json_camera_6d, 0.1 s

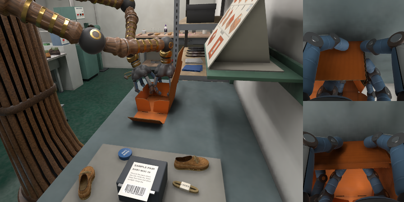R 86 -63 1165, 2 89 46, 43 41 -80, 65, tips 0 -42 178, 42 0 178, -1 42 178, -41 6 178. L -8 -61 1192, 44 85 27, -38 -9 92, 42, tips 0 32 172, 31 4 172, 6 -30 173, -36 7 175. Base. Camera 500, -4 -90 -44
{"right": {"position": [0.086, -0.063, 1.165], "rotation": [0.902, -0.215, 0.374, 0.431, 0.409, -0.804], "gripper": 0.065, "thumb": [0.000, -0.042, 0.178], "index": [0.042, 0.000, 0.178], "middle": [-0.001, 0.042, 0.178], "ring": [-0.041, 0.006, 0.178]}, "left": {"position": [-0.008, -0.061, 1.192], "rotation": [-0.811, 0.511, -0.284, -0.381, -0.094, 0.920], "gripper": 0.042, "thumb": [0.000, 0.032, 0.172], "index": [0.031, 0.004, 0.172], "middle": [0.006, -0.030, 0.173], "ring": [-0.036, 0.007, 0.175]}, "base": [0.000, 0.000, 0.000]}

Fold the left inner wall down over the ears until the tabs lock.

{"right": {"position": [0.084, -0.055, 1.171], "rotation": [0.895, -0.272, 0.353, 0.442, 0.435, -0.785], "gripper": 0.066, "thumb": [0.000, -0.039, 0.179], "index": [0.045, 0.000, 0.179], "middle": [0.000, 0.046, 0.179], "ring": [-0.044, 0.000, 0.179]}, "left": {"position": [-0.004, -0.061, 1.191], "rotation": [-0.813, 0.504, -0.292, -0.391, -0.099, 0.915], "gripper": 0.027, "thumb": [0.000, 0.028, 0.170], "index": [0.020, 0.000, 0.168], "middle": [0.000, -0.019, 0.167], "ring": [-0.017, 0.000, 0.166]}, "base": [0.000, 0.000, 0.000]}
